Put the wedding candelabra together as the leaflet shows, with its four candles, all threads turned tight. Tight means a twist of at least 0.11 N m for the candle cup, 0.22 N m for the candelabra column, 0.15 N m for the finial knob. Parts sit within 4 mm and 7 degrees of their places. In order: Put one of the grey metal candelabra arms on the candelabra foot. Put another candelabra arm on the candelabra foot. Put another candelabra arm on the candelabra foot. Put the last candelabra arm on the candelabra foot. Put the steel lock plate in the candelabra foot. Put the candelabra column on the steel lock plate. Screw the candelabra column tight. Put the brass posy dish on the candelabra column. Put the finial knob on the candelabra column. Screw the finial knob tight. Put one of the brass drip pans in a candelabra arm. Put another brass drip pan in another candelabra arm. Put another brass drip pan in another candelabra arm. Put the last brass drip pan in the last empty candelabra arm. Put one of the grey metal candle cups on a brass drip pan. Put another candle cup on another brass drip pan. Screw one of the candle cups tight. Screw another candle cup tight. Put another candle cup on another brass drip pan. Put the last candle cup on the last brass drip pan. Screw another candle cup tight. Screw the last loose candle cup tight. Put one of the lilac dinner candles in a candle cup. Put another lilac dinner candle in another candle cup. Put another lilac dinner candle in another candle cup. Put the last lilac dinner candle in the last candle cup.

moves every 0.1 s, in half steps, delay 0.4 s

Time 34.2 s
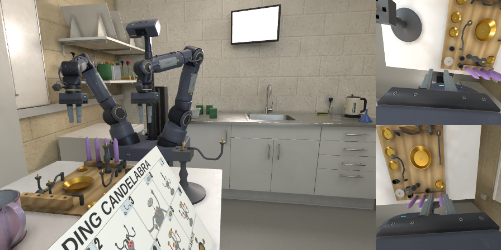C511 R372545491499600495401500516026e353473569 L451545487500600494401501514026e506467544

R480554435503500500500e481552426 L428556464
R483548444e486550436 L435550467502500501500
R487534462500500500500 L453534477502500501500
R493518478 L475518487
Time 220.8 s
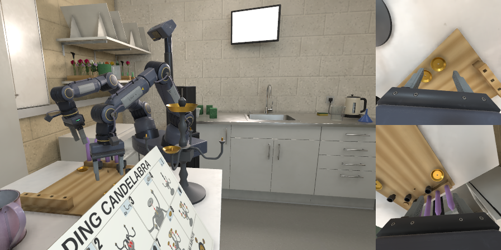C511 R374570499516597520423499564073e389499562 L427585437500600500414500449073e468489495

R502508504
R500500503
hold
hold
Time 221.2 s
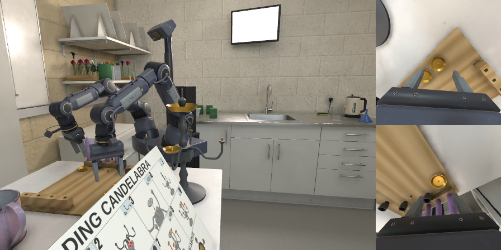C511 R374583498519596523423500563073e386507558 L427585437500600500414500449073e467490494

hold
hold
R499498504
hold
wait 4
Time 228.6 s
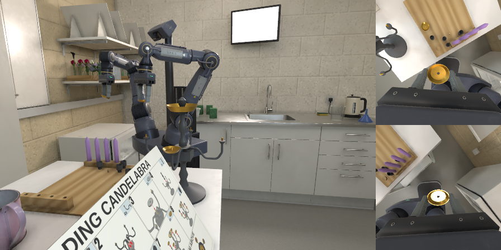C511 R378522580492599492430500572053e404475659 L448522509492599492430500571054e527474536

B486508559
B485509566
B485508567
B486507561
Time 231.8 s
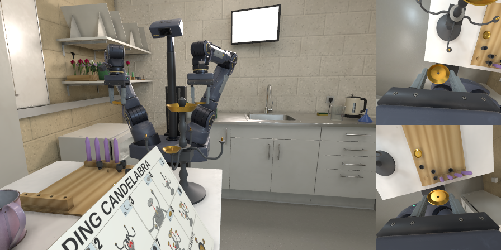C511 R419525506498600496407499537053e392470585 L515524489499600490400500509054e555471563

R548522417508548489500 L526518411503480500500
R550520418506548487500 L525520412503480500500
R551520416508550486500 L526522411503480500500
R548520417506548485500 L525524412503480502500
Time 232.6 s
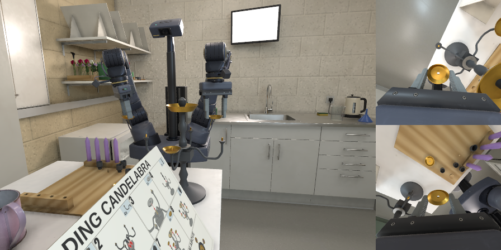C511 R440535469516598509456499590053e412472543 L526533448501600497402500479054e541472529

R516504474500516493500 L506512477500494500500
R505500489498506496500 L501504491500496500500
R500498500498502499500
R498498503
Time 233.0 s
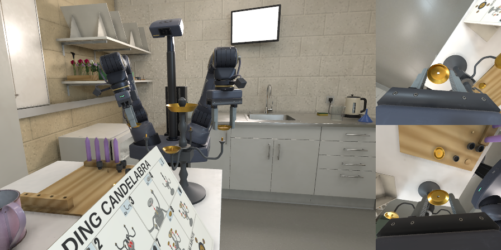C511 R450539452527596505486499599053e419479528 L531540432500600500405500467054e536480512

hold
hold
hold
hold
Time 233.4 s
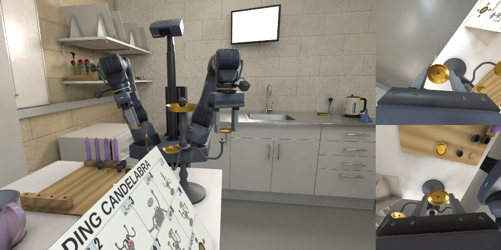C511 R451540450530595503491500600053e420481526 L531541429500600500406500465054e536483508

R499498504 L498496503
hold
hold
hold
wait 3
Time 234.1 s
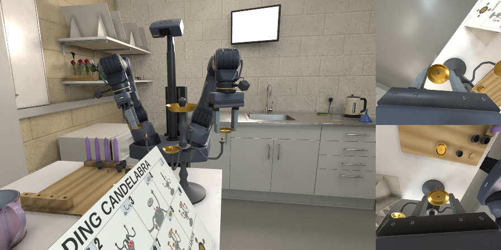C511 R451540450529596503491500600053e420481526 L531541429500600500406500465054e536483508

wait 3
L499498504
R502500504 L498500506
R505500503 L497502508
R509502504 L498502510
R509502504 L496502512
R509502504 L496502512
R509500504 L496502512
R510502502 L496502512
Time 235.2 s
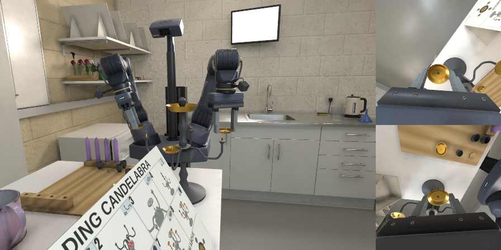C511 R452540450529596503491500600053e420481526 L531541430500600500406500465054e536482509

R510502502 L496502512
R509502504 L496504512
R509502504 L496504512
R509502504 L498504510
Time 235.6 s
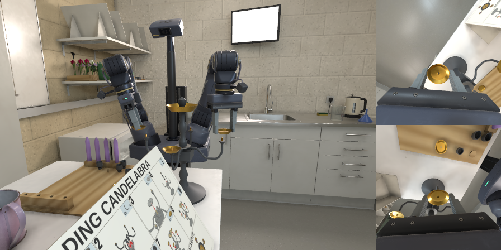C511 R455541450529596503491500600053e421481526 L531542432500600500406500465054e536481511

R510502502 L499504509
R510502502 L498506506
R509502504 L499508504
R509502504 L498510503
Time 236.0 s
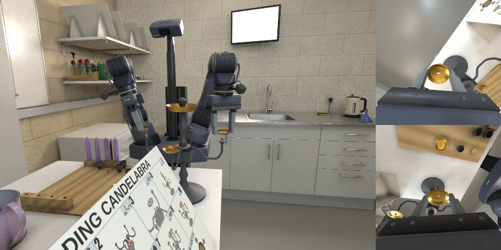C511 R457542450529596503491500600053e422481526 L530543434500600500406500465054e537480512

R509504504 L498510503
R505506503 L498508503
R502508504 L500508503
R500510503 L500508503
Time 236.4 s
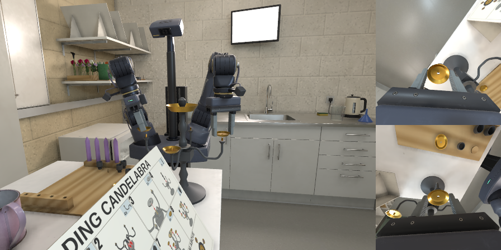C511 R459542451529596503491500600053e423481525 L530545435500600500406500465054e537480513

R499510502 L499510502
R498508503 L498508503
R498508503 L498508503
R498508503 L499504504
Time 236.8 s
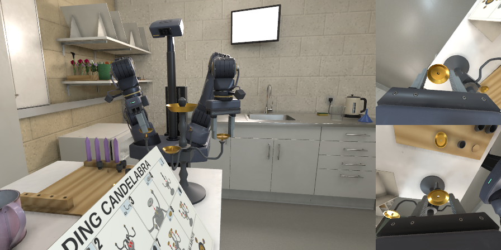C511 R461544451529596503491500600053e424481525 L530548435500600500406500465054e537480513

R498510503 L500502503
R499510502 L499500502
R499508502 L499500502
R499508502
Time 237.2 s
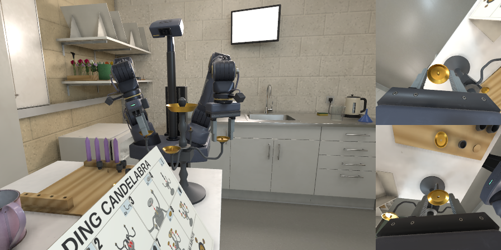C511 R461547451530595503491500600053e424482525 L530550435500600500406500465054e537480513

hold
R499498502 L499498502
hold
hold
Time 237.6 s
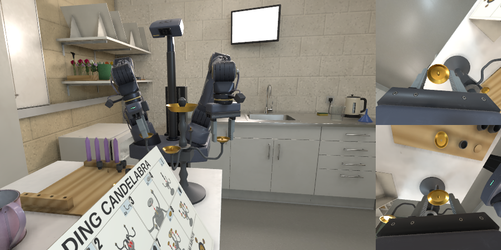C511 R461549451530596503491500600053e424482525 L530550435500600500406500465054e537480513

R499498504
hold
hold
R499498502500500500515 L499498504500500500514
hold
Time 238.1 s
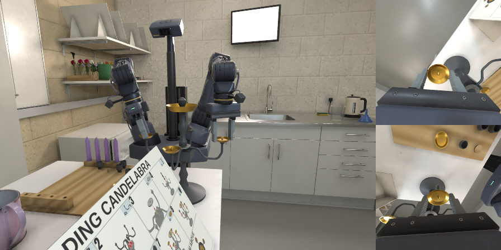C511 R461549451530596503491500600053e424482524 L530550435500600500406500465054e537480512

hold
hold
L499498502
hold
hold
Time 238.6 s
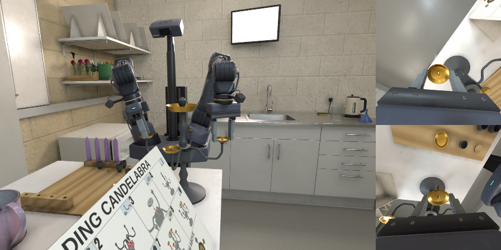C511 R461549451529596503491500600060e424482524 L530550435500600500406500465055e537480513

R499492504 L498490503
R499482504 L498478503500500500505
R491472513500496500500 L498456503500502500500
R479468530499490502492 L498436503500504500500
R465468551498478506500 L498414503500508500500
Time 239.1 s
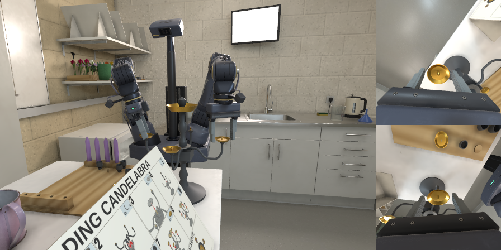C511 R461549451529596503491500600068e424482524 L530550435500600500406500465068e537480513

R452468572498464510500 L499400504500510500500
R444470580495456514500 L491394509500512500500
R439472584494454515500 L479394520500514500500
R439472584494452515500 L461412539500512500500
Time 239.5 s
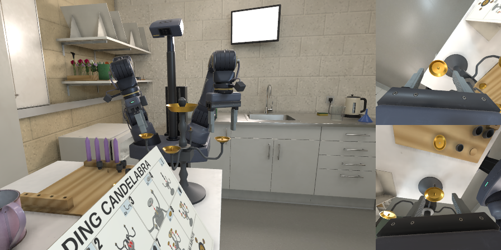C511 R458543455528596504485500599068e422480527 L530539435500600500406500467073e537479513

R441472585494452513500 L442434555501512498500
R439472587492452514500 L428456569501512498500
R439472584491452513500 L420476576500512500500
R441472581489452512500 L419490578500512500500
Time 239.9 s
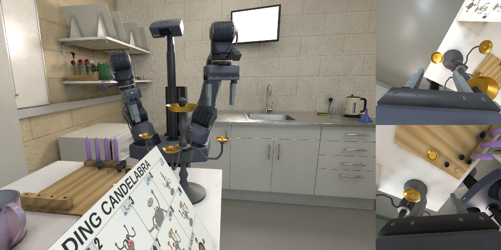C511 R446537471516598507455501589060e415473541 L527517438499600500403499476073e534479513

R441472581489452509500 L419494578500514500500
R443474582489454509500 L419496578500514500500
R443472582487454508500 L416496578502512501500
R449474574488456506500 L420496576502512501500
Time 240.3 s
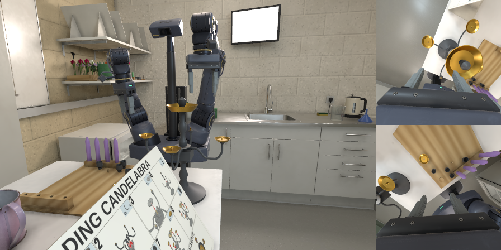C511 R433531489505600504426501567060e406468558 L511509452500600500401500485073e533473523

R453476567489460505500 L420496576500512500500
R466482552492470504500 L420496576499512502500
R479488534493482503500 L420496576500512503500
R489494519497490500500 L420496576502512501500
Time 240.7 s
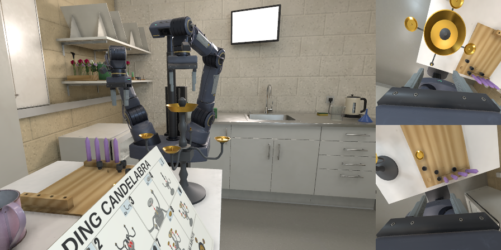C511 R420525506499600494407501537060e395469580 L493508469500600500400500494073e533469532

L421496574500512500500
L417502574500514500500
L414510567502514501500
L415528545502512501500
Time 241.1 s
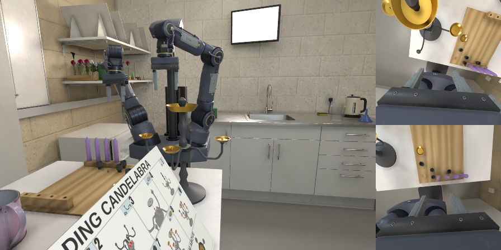C511 R413522516499599488402501518060e388474595 L476508485500600500400500503073e532468537

R502498501 L425548513500510500500
L437566483500512500500
L453576452500512503500
L467580436500512503500
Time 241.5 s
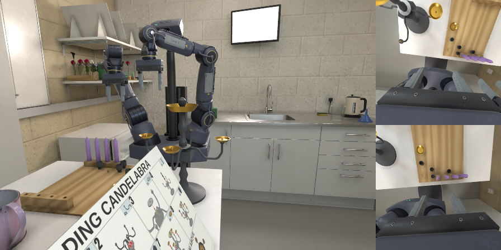C511 R413522516499599488401501517060e388475596 L457509499500600500401500513073e525467537

L475580431499514502500
L476578430499514502500
L477578428499512502500
L477578428500512500500
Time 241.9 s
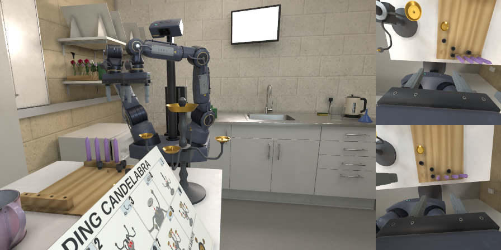C511 R413522516499599488401501517060e388475596 L444524493500600500402500522073e514470531

L476580430500512500500
L476580432499512502500
L478582434497512500500
L481588440497512500500
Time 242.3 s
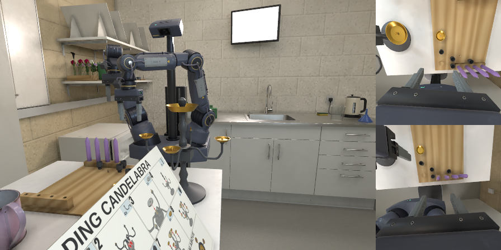C511 R413522516499599488401501517060e388475596 L438541478500600500405500531073e506475521

L484592450499512502500
L489594460499512502500
L493590475499512502500
L496570488499508502500
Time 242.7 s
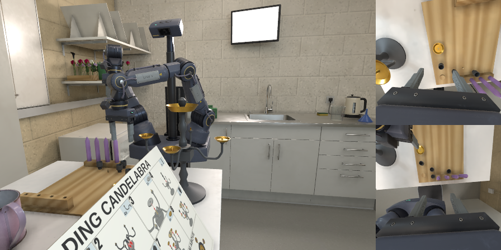C511 R413522516499599488401501517060e388475596 L433560463501600500408500540073e496486509

L501548496499506502500
L503522500
L503508502
hold
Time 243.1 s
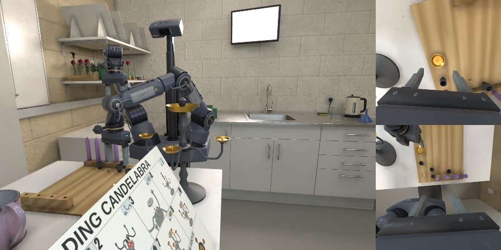C511 R413522516499599488401501517060e388475596 L430580455500600501412500548073e490497501

hold
hold
hold
R503498502
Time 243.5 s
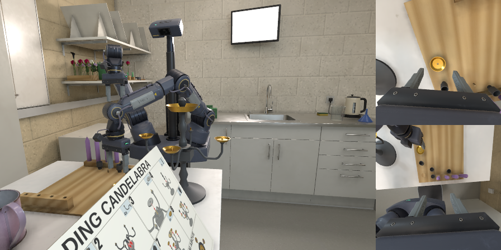C511 R413522516499599488401501517060e387475596 L430585455500600500413500550073e489499499

R506498502 L504498501
hold
R506498502 L504498501
hold
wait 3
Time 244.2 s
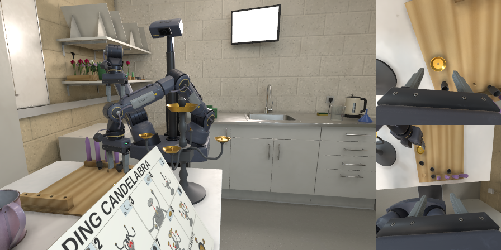C511 R413522516499599488401501517060e388475596 L430585455500600500413500550073e489499499

hold
L502508501
L503520502
L503536502
L502548504500498497500
L502558504
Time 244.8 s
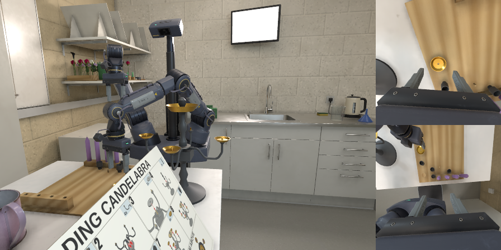C511 R413522516499599488401501517060e388475596 L430585455499600500413500550073e489499499

L502556504500500500500
L503542502
L503526500
hold
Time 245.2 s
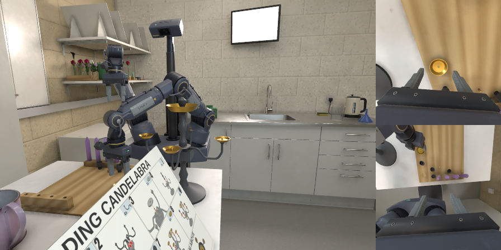C511 R413522516499599488401501517060e388475596 L430594455501600500413501549073e488502498

L502502501
hold
L502498501499500502460
L502498501499500502460
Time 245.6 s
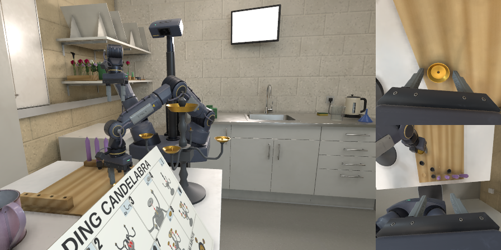C511 R413522516499599488401501517060e388475596 L430602455501600500413501549073e486506496

L503498502500500500460
hold
L502498501500500500460
L502498501500500500490
L503498502500500500490
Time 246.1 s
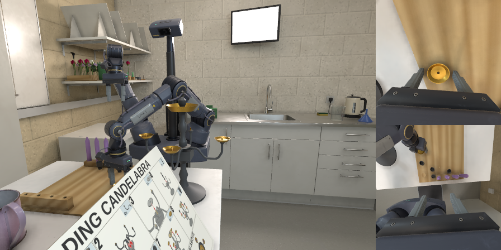C511 R413522516499599488401501517060e388475596 L430602455500600500413500549069e486506496

L503498502500500500490
L502498501
hold
hold
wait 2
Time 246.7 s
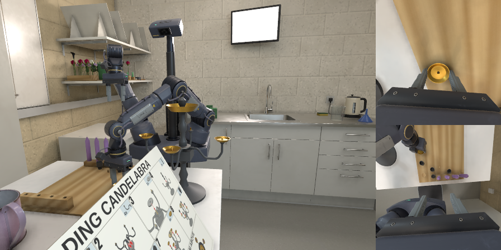C511 R413522516499599488401501517060e388475596 L430602455501600500413500549053e486506496

L503486502
L504470505
L511454515
L524442529
L535426544500498500500e547438528
L542418556
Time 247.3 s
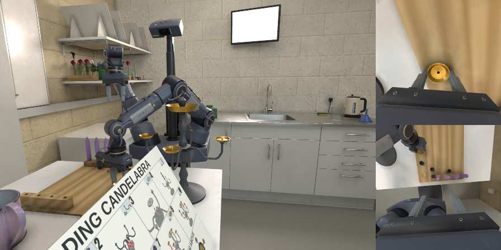C511 R413522516499599488401501517060e388475596 L430600455500600500413500549053e486506496

L545418561500494500500
L545418561500490500500
L545418561501488498500
L547418562503484500500
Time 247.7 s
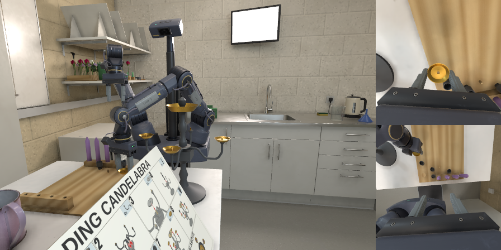C511 R413522516499599488401501517060e388475596 L436587462500600500412500548053e492496501

L547416562503478500500
L548416560500474500500
L553420557500468500500
L561422550501464498500
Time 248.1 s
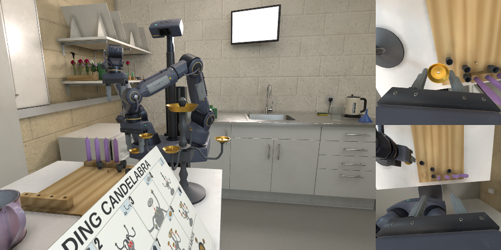C511 R413522516499599488401501517060e388475596 L445570475500600499409500542053e504481512

L571432535501460498500
L582442518501454498500
L596458499500446500500
L603472482500440500500
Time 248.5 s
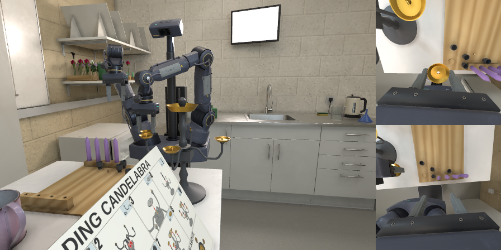C511 R413522516499599488401501517060e388475596 L456552487500600499402500521053e518471526

L602486469500434500500
L597494463501432498500
L589498460501430498500
L583498461500428500500
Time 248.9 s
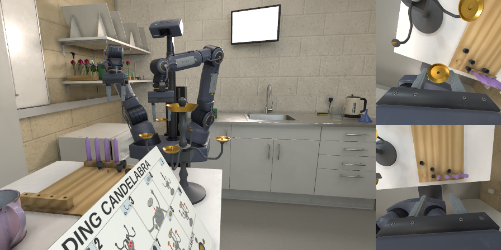C511 R413522516499599488401501517060e388475596 L474542489500600499401500485053e532468537

L576498468498430499500
L568498472498436499500
L549498478498452499500
L531498487500468500500
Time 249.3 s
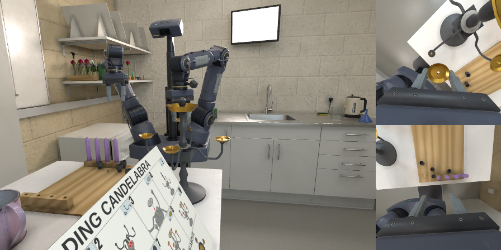C511 R414522516499599488401501517060e388475596 L494540481500600501422501437053e540468542

L515500496500484500500
L504500501
hold
hold
